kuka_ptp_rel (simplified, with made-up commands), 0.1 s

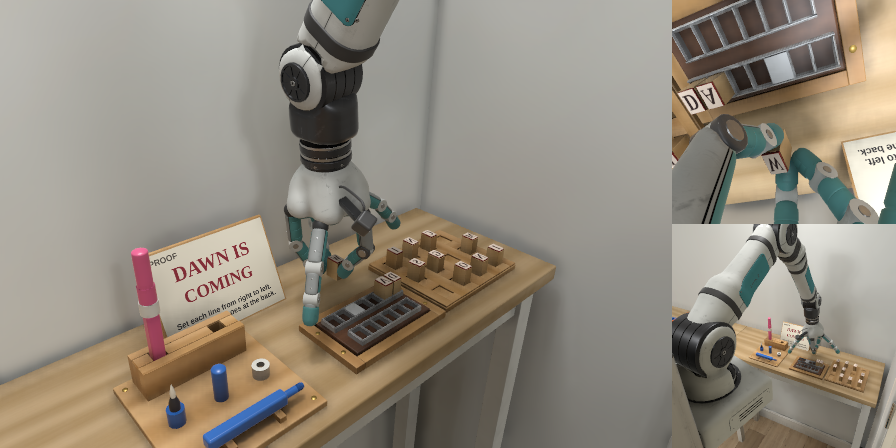R joints -10 53 91 -10 34 -13, 641 79 59, 5 -10 -99, 85 52 -1, 16, tips 0 -14 146, 110 -36 130, 4 17 149, -8 15 147, -110 -36 131. Torso joints 767. Base. Camera 118 361 420, 78 -43 -45, -47 -88 1

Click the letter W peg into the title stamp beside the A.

PTP_REL {A1 -0.33, A2 0.77, A3 -0.71, A4 -1.07, A5 -0.03, A6 1.43}
GRIP(1.3)
